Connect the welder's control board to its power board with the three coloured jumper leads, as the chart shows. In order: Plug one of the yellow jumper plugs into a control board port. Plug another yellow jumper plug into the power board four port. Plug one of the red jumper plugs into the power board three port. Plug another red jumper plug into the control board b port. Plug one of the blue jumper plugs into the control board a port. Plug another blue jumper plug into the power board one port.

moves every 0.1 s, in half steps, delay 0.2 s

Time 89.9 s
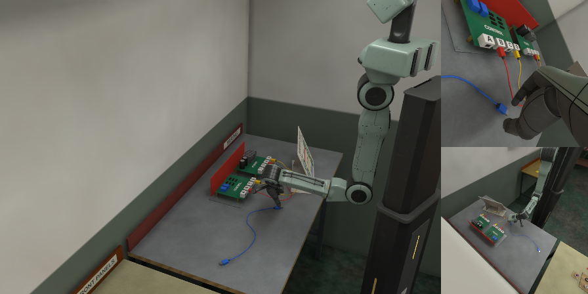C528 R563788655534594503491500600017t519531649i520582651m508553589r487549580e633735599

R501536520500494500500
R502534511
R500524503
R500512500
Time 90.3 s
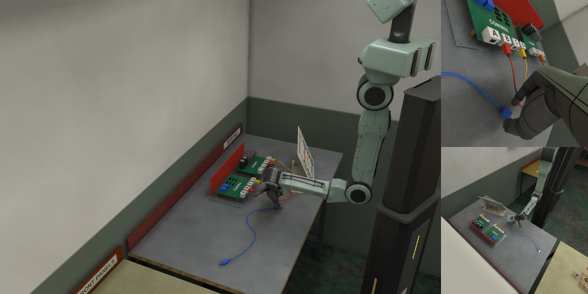C528 R563795659534594504487501599017t519531649i520582651m508553589r487549580e633735599

hold
hold
Rt500502500i500496500
Rt500505500i501493500
Rt500505500i501493500
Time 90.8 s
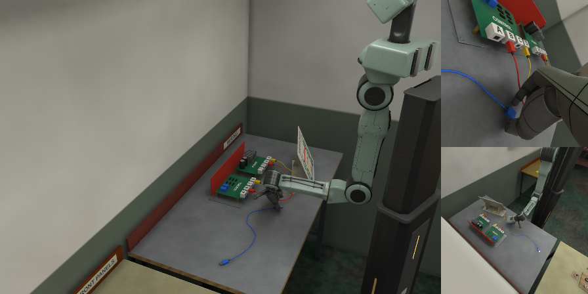C528 R563798660534594504487500599017t519531649i520582651m508553589r487549580e633735599

Rt500505500i501493500
Rt500504500i500493500
Rt500504500i500493500
Rt500505500i500497499
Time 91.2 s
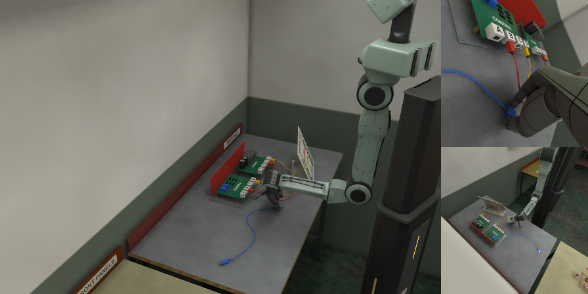C528 R563798660534594504487500599008t520536649i521574651m507553589r487549580e633735599

Rt500503499i501495498
Rt501507498i502491497m501500497r500500497
Rt501509497i502488497m501500496r500500496
Rt501510497i502490497
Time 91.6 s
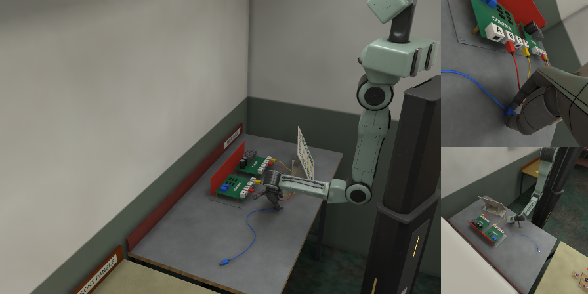C528 R563798660534594504487500599004t519538649i521571651m507553590r487549580e633735599

Rt501511497i501489497m500500496r500500497
Rm500500496r500500497
Rt501510497m500500496r500500497
Rm500500496r500501497
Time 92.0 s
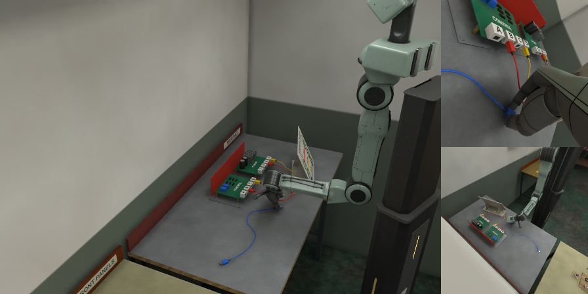C528 R563798660534594504487500599004t520538649i522569651m508553585r487549575e633735599

R500498500m500500496r500501497
R497484503496500495500
R493468504493500492500m500500497r500501497
R484452506491500489500
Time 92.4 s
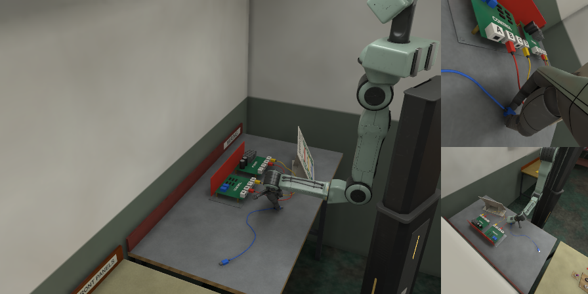C528 R563797660534594504487500599004t519538649i521569651m508553580r487550571e633735599

R477442507488498486500m500501498r500501498
R477450507491486489500
R480468504493474495500
R484482503494468500500
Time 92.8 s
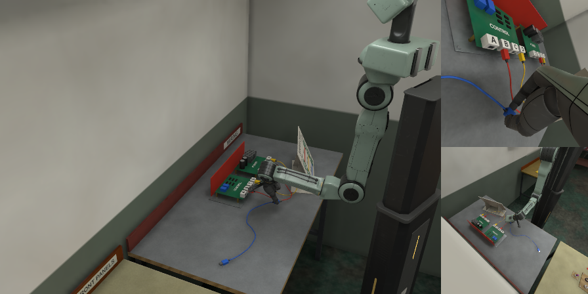C528 R560787660541591498487508599004t519538649i521569651m508553577r487551568e625735602

R489490502494466502500
R490494501495464504500
R490494501495462504500
R490496501495462504500
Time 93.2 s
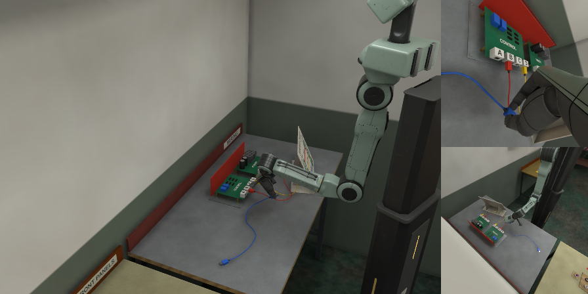C528 R557782661542591503464513593004t519538649i521569651m508554576r487551568e626735601

R490498501495464504500
R491498502495464504500
R491498502495464504500
R491500502497464505500
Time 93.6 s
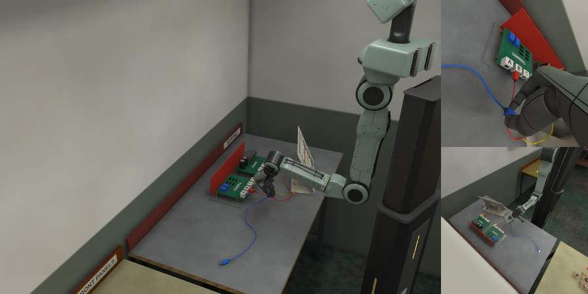C528 R554782662538592512439515578004t519538649i521569651m508554576r487551568e631735599

R490500501497464505500
R493500501495464504500
R493500501495462504500
R491500502497462505500
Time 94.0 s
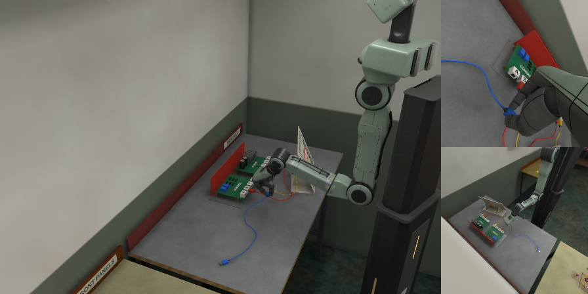C528 R551781663531593519419515557004t519538649i521569651m508554576r487551568e635735597

R491500502497464505500
R493502501497464505500
R494502502497464505500
R494502502497464505500
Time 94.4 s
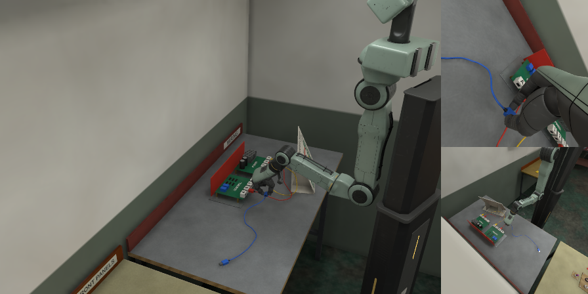C528 R549781663521595524406513531004t519538649i521569651m508554576r487551568e636735596

R493502504497462505500
R493502504497462503500
R493502504497464503500
R493502504497464505500
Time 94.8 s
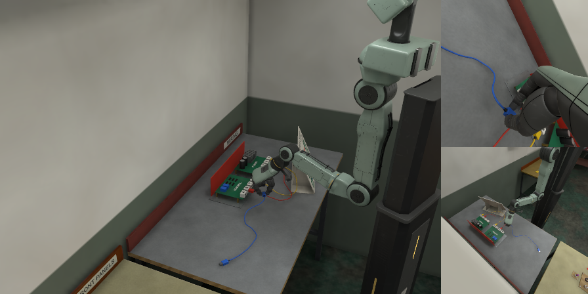C528 R547782664510596527400510502004t519538649i521569651m508554576r487551568e635735596

R493504504497464505500
R493504504498464504500
R493504504498464504500
R491504505498462504500
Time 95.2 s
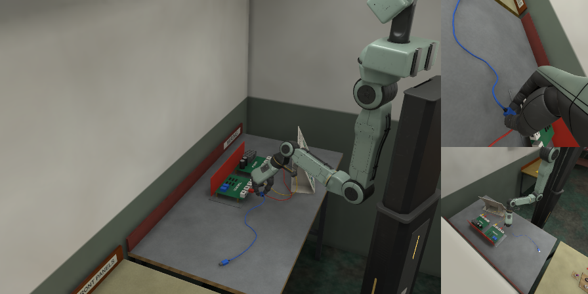C528 R545783664499597526404506474004t519538649i521569651m508554576r487551568e631735600

R492504507498462504500
R494504505500464506500
R493506504501464504500
R491506505500464503500
